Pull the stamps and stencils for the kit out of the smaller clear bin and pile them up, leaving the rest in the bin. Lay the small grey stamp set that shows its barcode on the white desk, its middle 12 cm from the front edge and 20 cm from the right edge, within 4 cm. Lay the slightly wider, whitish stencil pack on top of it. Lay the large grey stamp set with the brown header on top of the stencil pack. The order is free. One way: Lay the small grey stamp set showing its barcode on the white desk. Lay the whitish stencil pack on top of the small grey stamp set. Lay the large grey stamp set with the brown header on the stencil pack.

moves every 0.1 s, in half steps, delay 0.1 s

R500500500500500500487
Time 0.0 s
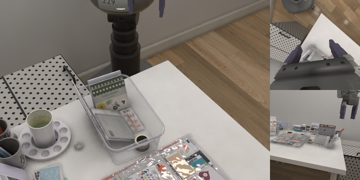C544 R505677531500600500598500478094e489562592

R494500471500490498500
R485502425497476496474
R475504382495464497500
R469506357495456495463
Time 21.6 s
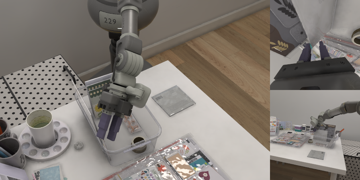C544 R472721429469568433569564533031e489657549

R542516522
R552518525500500500492
R554520526
R557526528500500500497
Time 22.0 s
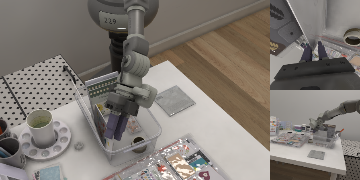C544 R478723432469567433569565533023e494655550

R554526526
R550524525500500500479
R535518517
R520508509
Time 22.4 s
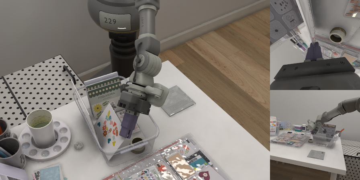C544 R487727436468567433569565533002e502653552

hold
R502496502
R503478504
R503456508
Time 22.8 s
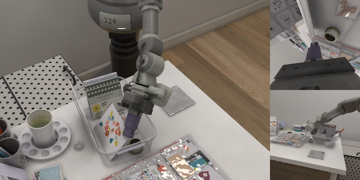C544 R488727437469567433569565533002e505653553

R504424516
R506400525
R507380535
R509374547
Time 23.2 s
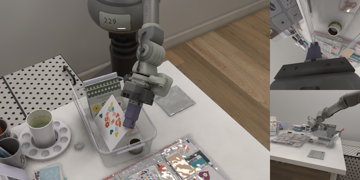C544 R489716439469567433569565533002e506644555

R512380557502502500500
R517396560
R515428546
R508460529
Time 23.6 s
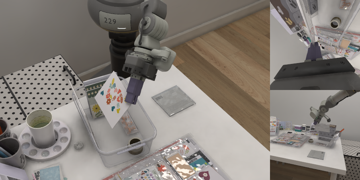C544 R491698447469567433569564532002e509626563

hold
R501496504
hold
hold
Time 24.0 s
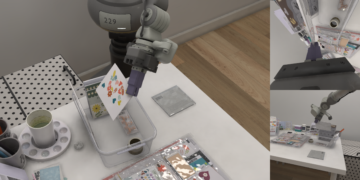C544 R492695450468568433569564533002e510620566

hold
R512480525501512480500
R524464551504526457500
R535456578505540437500
R540462595504548429500
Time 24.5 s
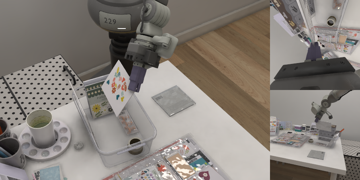C544 R494692454472571436579555527002e509617568

R545482601503554425500
R545498603501556425500
R545516601498558428500
R544532597496560430500
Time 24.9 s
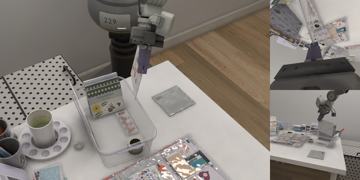C544 R501689469486580442598519502002e504604576

R541548591490562431500
R536560582486562433500
R530574570483562436500
R525582559479562438500
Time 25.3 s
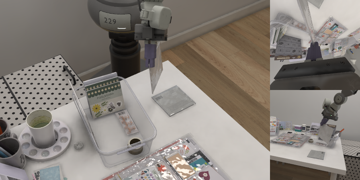C544 R508696482497580440594481470002e505598584

R521588547475560439500
R516592538471560440500
R510594529467558440500
R507598521463556441500e504570433
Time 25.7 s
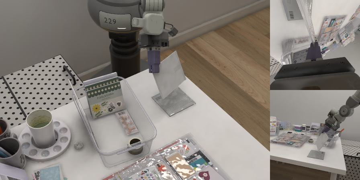C544 R511710490501571430567448448002e508600582

R504598512462546449500e509590426
R503596506464536459500
R501580504474522473500
R500560502484512486511
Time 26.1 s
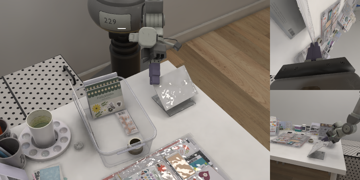C544 R512726492499556417536423448002e509612572

R500534502
hold
hold
hold
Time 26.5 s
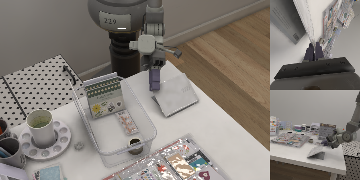C544 R512732492498552414531419450013e510620567

R500500500
R500502500500500500506
R497510505
R493520509500500500506
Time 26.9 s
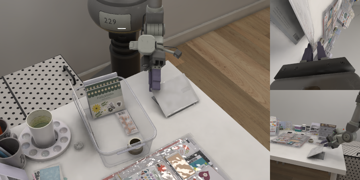C544 R512732492498552414531419450019e510620566

R492528513
R492534513
R494538511
R494540511
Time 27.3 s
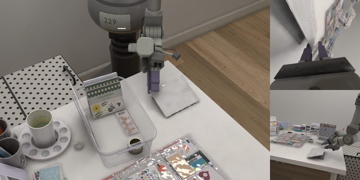C544 R511736493498552414531419450025e510623565

R495530507
hold
hold
hold
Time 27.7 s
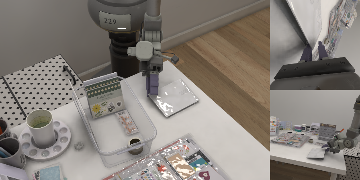C544 R510741495498552414532419451025e510628563

hold
R495500509507500503500
R489500520513500508504
R480498531524500515500
R477488536531498522506
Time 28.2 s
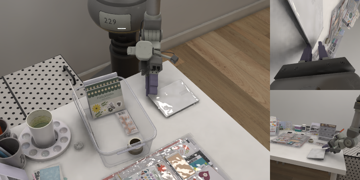C544 R509741496497555416533422447025e510627563

R477450525542484536500
R477406509549466547508
R468374490556448554500
R454362476560438554500
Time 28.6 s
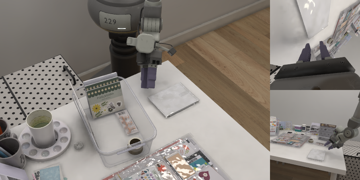C544 R505733499492571430552443437033e512616570

R438368462560432550500
R422376451557430542503
R408386438552430535500
R397398430544432526500
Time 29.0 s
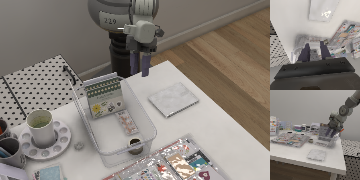C544 R497713493493588452584479450036e506601580

R392410421535432515500
R389422415525432506504
R386434409516432500500
R385442405505432493500
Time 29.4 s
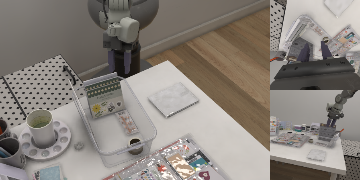C544 R480699481499595468598495482040e486602574

R384454400494430489500
R384468396486432484504
R386490393475438481500
R392508398467450481500
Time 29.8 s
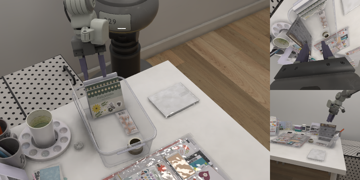C544 R462692465515594470598490519044e466613566

R421514427471466484500
R454512458
hold
hold
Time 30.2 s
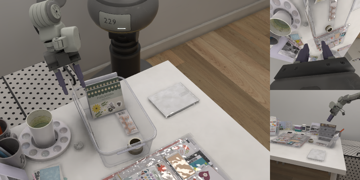C544 R450694455529588462591486538044e452633559

hold
hold
R504526499500500498500
R506550501
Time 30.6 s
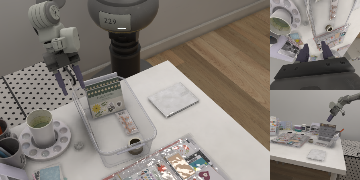C544 R450694454529588462591487538044e451634559

R508566503
R509562505
R507542505
hold
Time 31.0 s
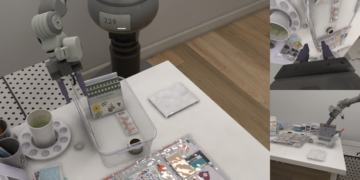C544 R451703454530587462591486539044e450636558

hold
R500502500500500500460
R500500500500500500460
R500500500500500500460
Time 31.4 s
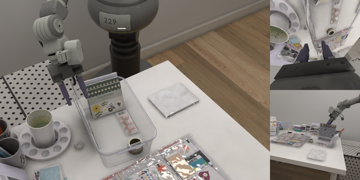C544 R451705455530587462591486539044e450636558

hold
hold
R500498500500500500473
hold
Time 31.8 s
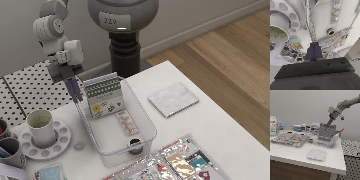C544 R451706455530587462591486539003e450636558

hold
R500496500
R500480500
R498456500
R498424502
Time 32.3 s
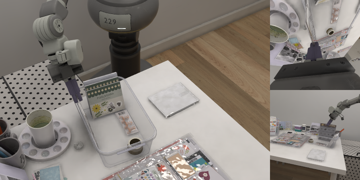C544 R451704454530587462591486539003e450636558

R501398506
R503382510
R510374517
R520376527
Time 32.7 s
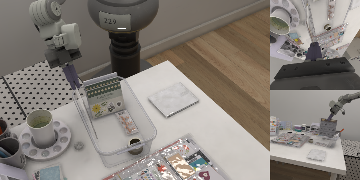C544 R451689455530587462591486538003e451631560

R529384534
R525416531
R517450520
hold
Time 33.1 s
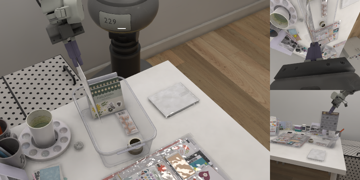C544 R455673460530587461591486538003e453620565

hold
hold
hold
R542502528503516495500
R585504558506534489500
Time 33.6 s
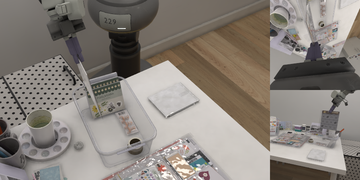C544 R456671460530587462591486539003e454618566

R626508587508552485500
R638512601508562483500
R638524601503566479500
R638532601501568478500
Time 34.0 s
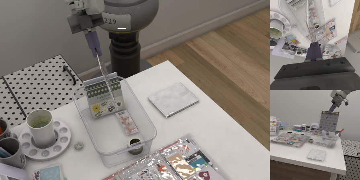C544 R471673470527586457596479517003e462601577

R635540598495568477500
R633546596490568475500
R630558590486568472500
R626568587481568468500
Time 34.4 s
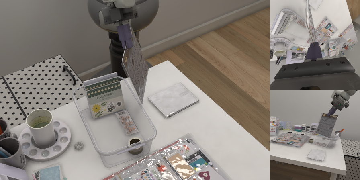C544 R492678485520582447593466482003e476589590

R619584580477570465500
R608596573472570462500
R590614564468570460500
R572630552465568457500
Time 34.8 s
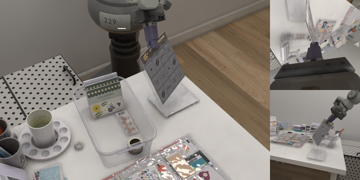C544 R512690497511572432572447456003e491587594

R552646539465560457500
R536648527468548458500
R518620516478530471500
R509584509487516482510
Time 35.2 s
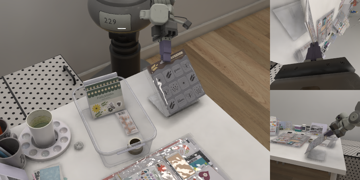C544 R522712504500557418541425448003e502601579

R503544504495506493500
hold
hold
hold
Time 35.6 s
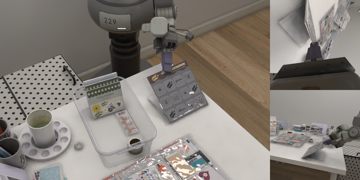C544 R523723505498552415531419450005e505611571

hold
R500500500500500500506
R497510505
R492522511
